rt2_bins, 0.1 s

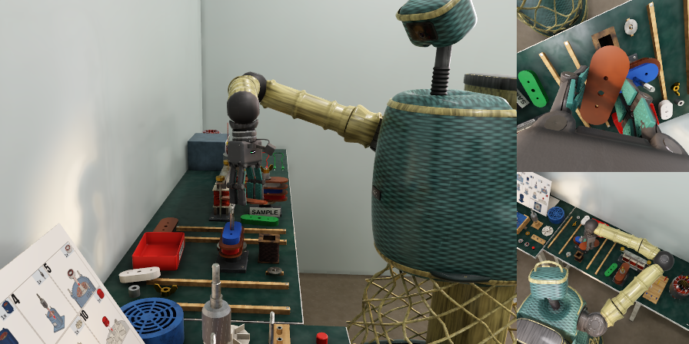R 577 52 158, -4 13 -99, 74 67 6, 56. Base. Camera 675 1159 534, -11 -96 -27, -99 11 2

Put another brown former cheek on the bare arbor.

0 134 139 140 125 131 107 146 128 128 128
